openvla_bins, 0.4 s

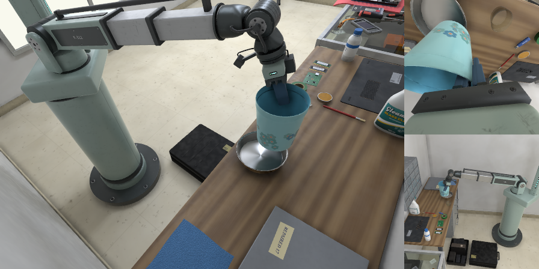R 223 -100 654, 41 72 56, 26 -68 68, 11. Camera 619, -9 -66 -75

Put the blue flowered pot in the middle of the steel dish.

102 140 125 129 131 130 1
